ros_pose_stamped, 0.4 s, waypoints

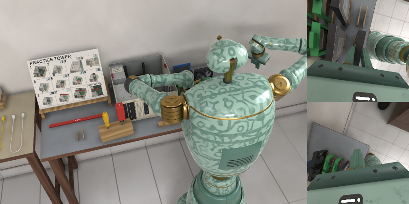R 386 -338 1080, 20 -27 -94, -82 -58 -1, 0. L 364 17 916, -1 -34 -94, -100 1 1, 20. Base. Camera -878 482 2238, 70 -12 -70, -22 -97 -6
right_pose: {position: {x: 0.3862, y: -0.3380, z: 1.0798}, orientation: {x: 0.875, y: -0.453, z: 0.152, w: 0.075}}
right_gripper: {position: 0.0000}
left_pose: {position: {x: 0.3641, y: 0.0167, z: 0.9159}, orientation: {x: 0.695, y: -0.698, z: 0.121, w: 0.125}}
left_gripper: {position: 0.0198}
base: {forward: 0.0000, left: 0.0000, turn_left: 0.000}

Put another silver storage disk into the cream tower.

right_pose: {position: {x: 0.3864, y: -0.3379, z: 1.0798}, orientation: {x: 0.875, y: -0.453, z: 0.152, w: 0.075}}
left_pose: {position: {x: 0.3639, y: 0.0165, z: 0.9625}, orientation: {x: 0.695, y: -0.698, z: 0.121, w: 0.125}}
left_gripper: {position: 0.0000}
base: {forward: 0.0001, left: -0.0001, turn_left: 0.000}
